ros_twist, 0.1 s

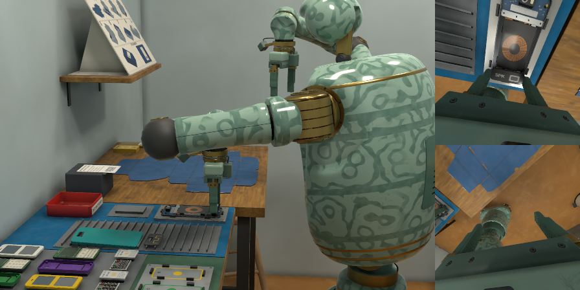R 394 -267 293, 0 0 -100, 0 -100 0, 110. L 398 124 34, 0 -1 -100, 44 -90 0, 68. Base. Camera -394 1418 548, 51 -83 -23, -85 -52 1

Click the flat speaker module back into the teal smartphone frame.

right_twist: {linear: {x: 0.000, y: 0.000, z: 0.000}, angular: {x: 0.00, y: 0.00, z: 0.00}}
right_gripper: {position: 0.110}
left_twist: {linear: {x: -0.002, y: -0.002, z: -0.012}, angular: {x: 0.00, y: 0.00, z: -0.04}}
left_gripper: {position: 0.060}
cmd_vel: {linear: {x: 0.000, y: 0.000}, angular: {z: 0.00}}
